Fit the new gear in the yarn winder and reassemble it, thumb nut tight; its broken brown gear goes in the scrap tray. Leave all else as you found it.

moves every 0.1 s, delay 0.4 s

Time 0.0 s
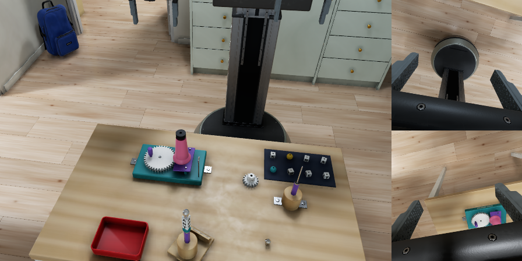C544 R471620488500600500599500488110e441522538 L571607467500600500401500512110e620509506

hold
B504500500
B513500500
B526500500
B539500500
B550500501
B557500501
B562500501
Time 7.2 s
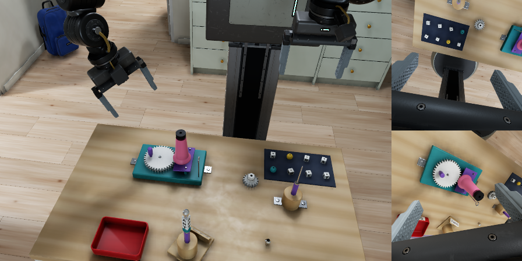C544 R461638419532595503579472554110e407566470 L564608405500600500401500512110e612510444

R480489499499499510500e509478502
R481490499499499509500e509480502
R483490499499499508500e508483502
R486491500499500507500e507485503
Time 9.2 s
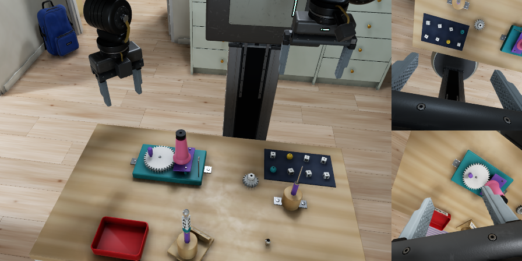C544 R462634414499600500581501558058e425543458 L564608405500600500401500512110e612510444

R538514495
R524517497
R511518498
R503513500
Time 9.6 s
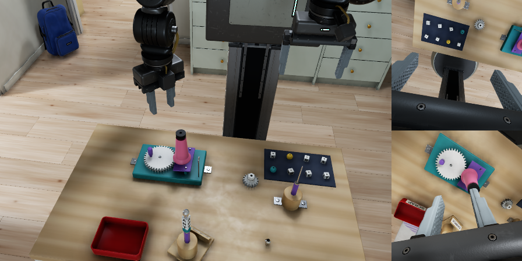C544 R485640412500600500581500558040e439544444 L564607405500600500401500512110e612509444

hold
hold
hold
hold
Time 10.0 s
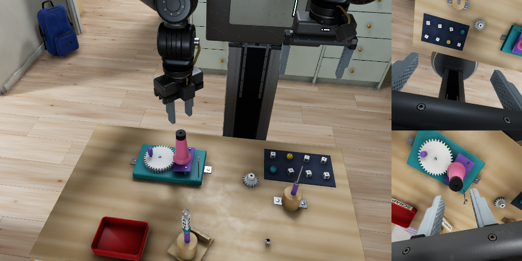C544 R492647411500600500581500558040e444548438 L564608405500600500401500512110e612510444

hold
R499509499
R499518499500499500500
R499527499
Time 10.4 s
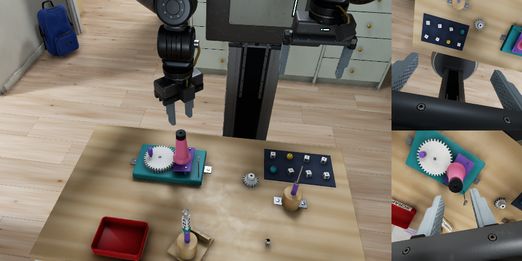C544 R492647411500600500581500558040e444548438 L564608405500600500401500512110e612510444

R500530499e503518489
R500527500
R500520500
R500510500
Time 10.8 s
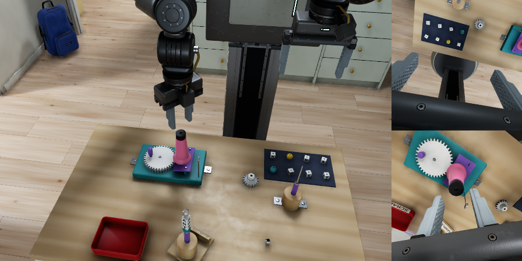C544 R491653411500600500581500559040e444553435 L564608405500600500401500512110e612510444

hold
hold
R500499500500500500479
hold
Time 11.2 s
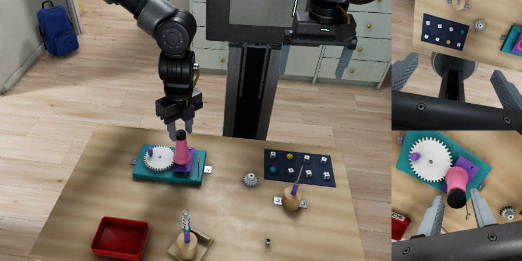C544 R491662411500600500581500559040e444558432 L564608405500600500401500512110e612509444

R500500500
hold
hold
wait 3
R500500500500497500500
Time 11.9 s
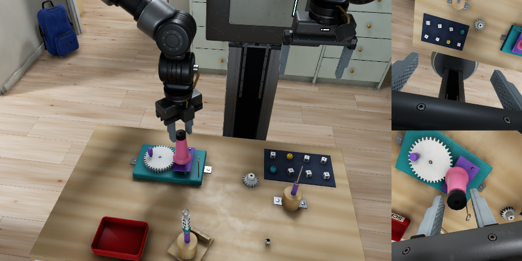C544 R491661411500600500581500559040e444558432 L564608405500600500401500512110e612509444

R500500500500481500500
R500500500500463500490
R500500500500450500500
R500500500500443500500e498503500
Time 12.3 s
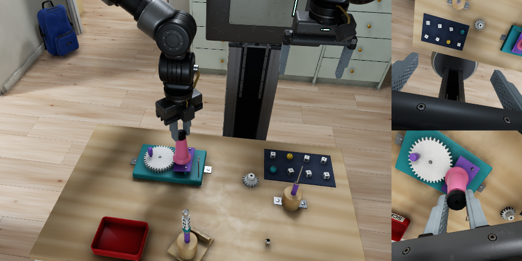C544 R491661411500600500581500559026e444558432 L564608405500600500401500512110e612509444

R500500500500441500500
R500500500500440500500
R500500500500441500500
R500500500500441500500e504494500
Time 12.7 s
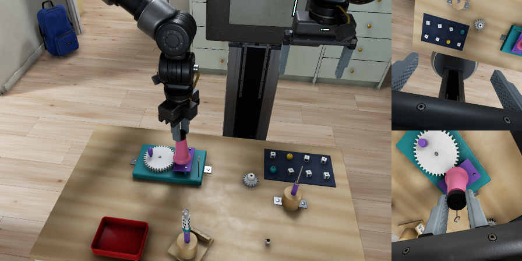C544 R491661411500600500540500592026e444558432 L564608405500600500401500512110e612510444

R500500500500440500500e499501500
R500500500500441500500
R500500500500441500500
R500500500500441500500
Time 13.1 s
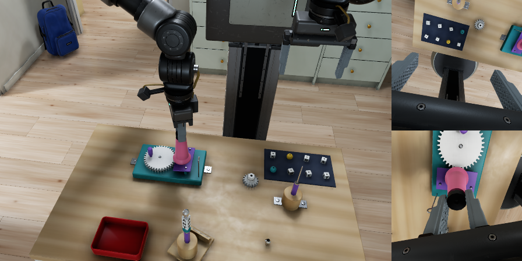C544 R491661411500600500459500591026e445558432 L564607405500600500401500512110e612509444

R500500500500440500500
R500500500500441500500
R500500500500440500500e497503500
R500500500500440500500
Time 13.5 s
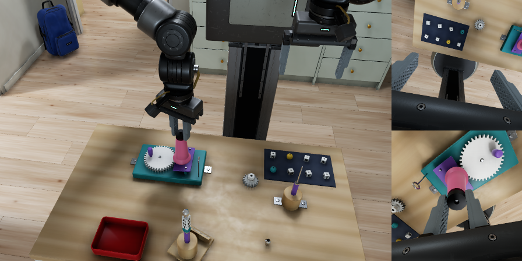C544 R491661411500600500405500531026e445558432 L564608405500600500401500512110e612510444

R500500500500440500500
R500500500500441500500
R500500500500441500500
R500500500500441500500
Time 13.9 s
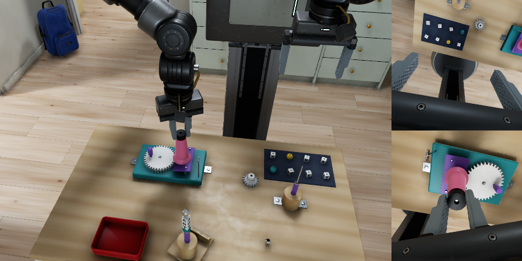C544 R491661411500600500413500451026e444559432 L564608405500600500401500512110e612509444

R500500500500439500500e498503500
R500500500500440500500
R500500500500440500500
R500500500500441500500
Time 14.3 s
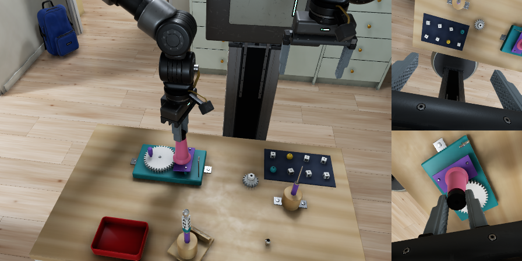C544 R491661411500600500477500403026e445558432 L564608405500600500401500512110e612509444

R500500500500446500500
R500500500500452500500e503493501
R500500500500470500500
R500500500500488500511
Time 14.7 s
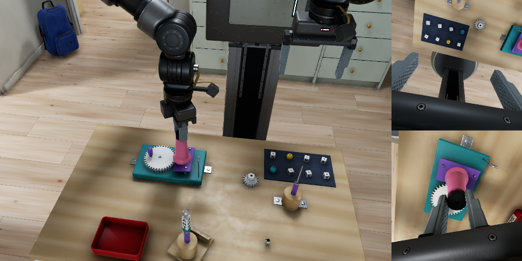C544 R491661411500600500557500418026e444558432 L564608405500600500401500512110e612509444

hold
hold
hold
R500500500500503500500
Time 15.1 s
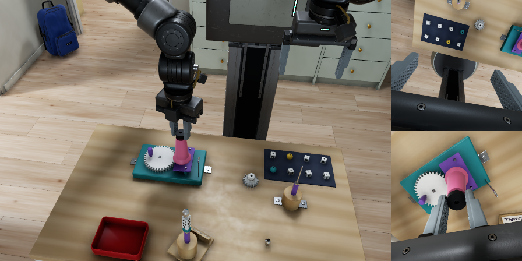C544 R491661411500600500591500459026e446556432 L564608405500600500401500512110e612510444

R500500500500518500500
R500500500500536500500
R500500500500551500500
R500499500500557500500
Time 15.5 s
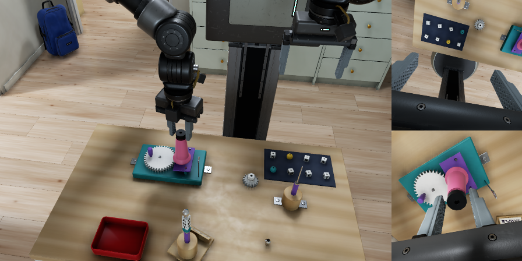C544 R491661411500600500592500460037e445556432 L564608405500600500401500512110e612510444

R500499500500559500500e498503500
R500500501500559500500
R500500501500559500500
R500500501500560500500e498504500
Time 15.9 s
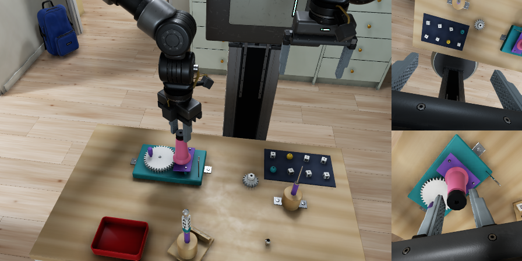C544 R491661411500600500559500419037e444559432 L564608405500600500401500512110e612510444

R500500500500560500500
R500500500500559500500
R500500500500559500500
R500500500500559500500e500504499
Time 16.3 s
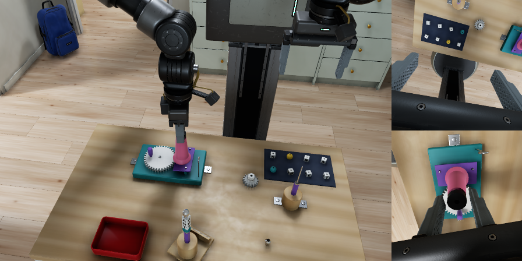C544 R491661411500600500480500402037e443560432 L564608405500600500401500512110e612510444

R500500500500559500500
R500499500499560500500
R500500500500559500500
R500500500500559500500e500504499
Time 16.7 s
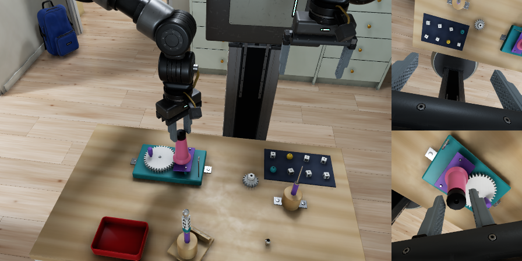C544 R491661411500600500414500448037e442563432 L564608405500600500401500512110e612510444

R500500500500559500500
R501500500500560500500
R501500501500560500500e500504499
R500500500500559500500
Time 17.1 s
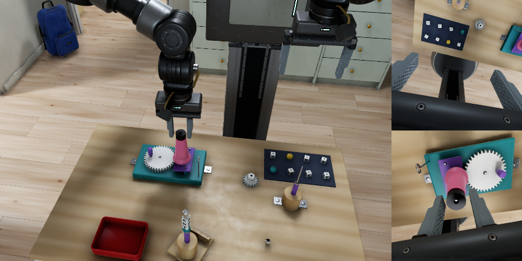C544 R491661411500600500404500529037e441565432 L564608405500600500401500512110e612510444

R500500500500559500500
R500500500500559500500e498504500
R500500500500559500500
R500500500500559500500
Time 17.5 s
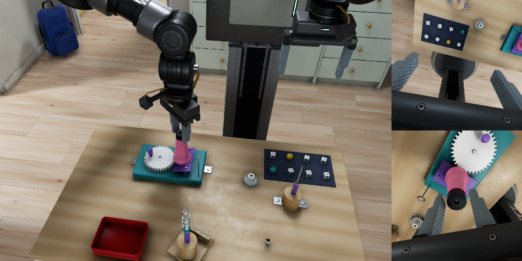C544 R491661411500600500457500590037e440566432 L564608405500600500401500512110e612509444

R500500500500555500500e498503500
R500500500500548500500
R500500500500530500500
hold
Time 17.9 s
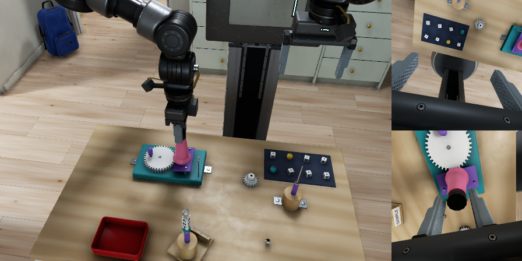C544 R491661411500600500537500593037e440569432 L564608405500600500401500512110e612510444

R500500500500502500500
hold
hold
R500499501500500500486
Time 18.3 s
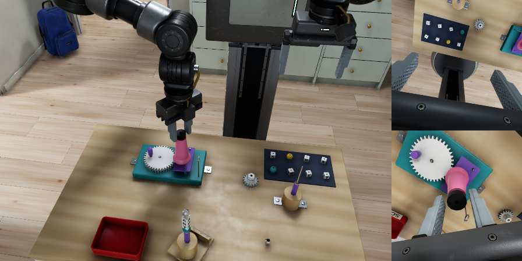C544 R491661411500600500580500559037e439569432 L564608405500600500401500512110e612510444

hold
hold
R500500500
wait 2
R500500500500490500495
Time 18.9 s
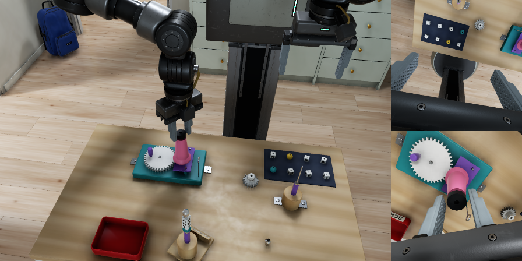C544 R491661411500600500581500559027e439569432 L564608405500600500401500512110e612510444

R500500500500472500500
R500500500500456500500e502495500
R500500500500447500500
R500500500500442500500
R500500500500441500500
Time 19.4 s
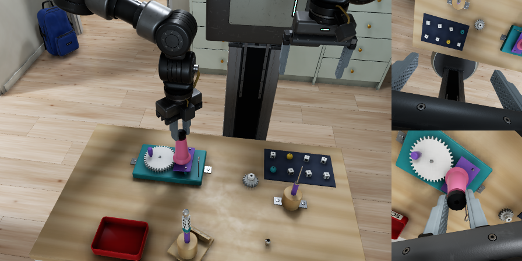C544 R491661411500600500570500572026e439569432 L564608405500600500401500512110e612510444

R500500500500440500500e503494500
R500500500500441500500
R500500501500441500500
R500500501500440500500e504495500
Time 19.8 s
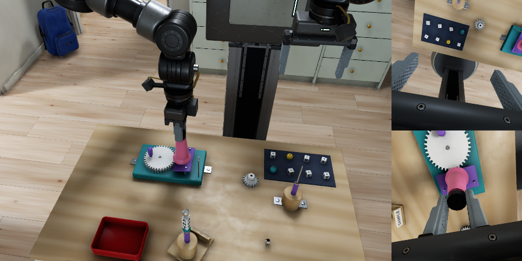C544 R491661411500600500499500600026e440568432 L564608405500600500401500512110e612509444

R500500501500440500500
R500500501500441501500
R500500501500441501500
R500500501500440500500e504494500
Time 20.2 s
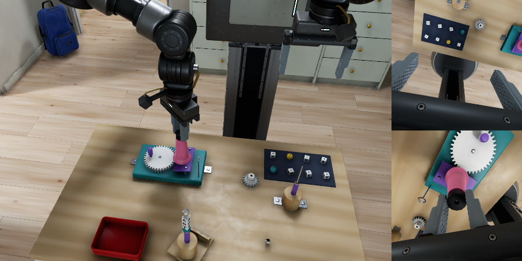C544 R491661411500600500426500567026e441565432 L564608405500600500401500512110e612509444

R500500501500441500500
R500500501500440501500
R499500501500441501500
R499500501500440500500e503494501
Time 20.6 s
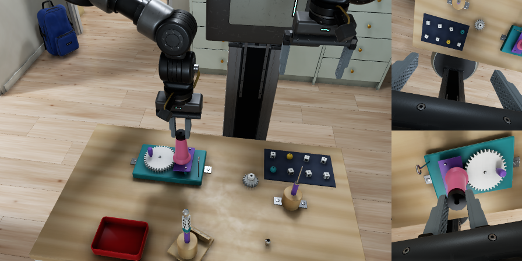C544 R491661411500600500400500491026e441563432 L564608405500600500401500512110e612509444

R499500501500440501500
R499500501500440501500
R499500501500441501500
R499500500500440501500e504493500
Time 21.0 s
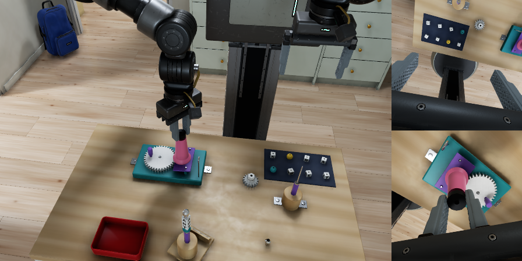C544 R491661411501600500440500420026e442561432 L564608405500600500401500512110e612510444

R499500500500440501500
R499500500500441501500
R499500500500443500500e504494500
R499500500500447500500
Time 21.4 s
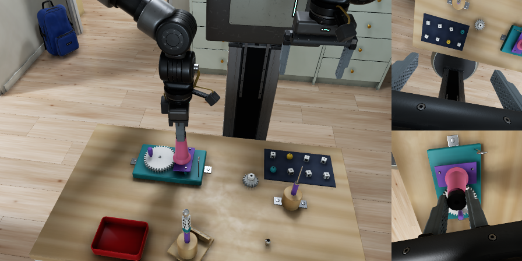C544 R491661411500600500519500402026e444559432 L564608405500600500401500512110e612510444

R499500500500460501500
R499500500500480501500
R499500500500494500511
hold
